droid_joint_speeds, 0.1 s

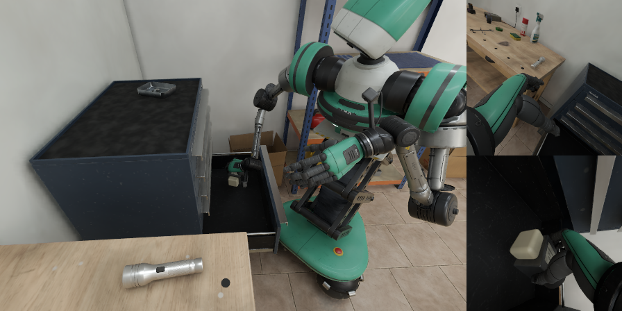R joints 2 51 -43 92 -3 -88 101, 241 -455 502, -41 -32 -85, 50 -86 8, 73, tips 15 2 125, 21 93 127, 4 86 126, -13 89 122, -27 91 108. L joints 29 22 -12 141 37 -80 75, 472 45 1011, 18 -83 -53, -98 -21 -2, 96, tips 15 12 123, 21 -106 124, 4 -106 125, -13 -107 122, -28 -104 102. Torso joints 182. Camera 898 284 1373, -52 -61 -60, -75 66 -2

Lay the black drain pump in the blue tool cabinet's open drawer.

[0.36, -0.40, -0.35, -0.86, -0.11, 0.38, 0.15, 0.40, 0.000, 0.000, 0.000, 0.000, 0.000, 0.000, 0.000, 0.000, 0.000, 0.000, 0.000, 0.000, 0.000, 0.000, 0.000, 0.00, 0.00, 0.00, 0.00, 0.00, 0.00, 0.00, 0.00, 0.000, 0.000, 0.000, 0.000, 0.000, 0.000, 0.000, 0.000, 0.000, 0.000, 0.000, 0.000, 0.000, 0.000, 0.000, 0.001]
